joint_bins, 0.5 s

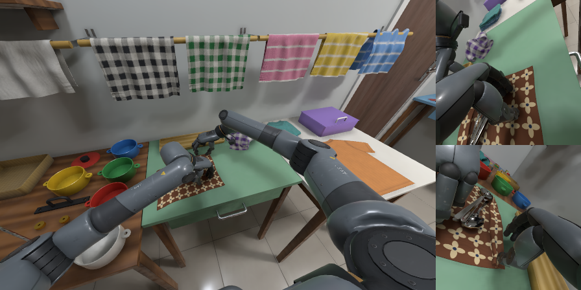R joints 61 44 -55 64 119 -57 -63, 683 -112 805, 6 27 -96, 24 93 28, 35, tips 17 21 123, 26 73 125, 6 73 124, -13 40 66. L joints 48 28 -57 104 48 -66 13, 526 -86 797, -1 3 -100, -49 87 4, 37, tips 17 -20 123, 26 -73 125, 6 -74 124, -13 -40 67. Torso joints 555. Base. Head -17 40. Camera 130 -25 1320, 73 -23 -64, -30 -95 0

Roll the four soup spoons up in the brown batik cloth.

137 110 133 92 127 115 115 100 128 128 128 128 128 128 128 128 128 128 128 128 128 128 128 128 128 128 128 101 128 128 128 128 128 128 128 128 128 128 128 128 128 128 128 128 128 128
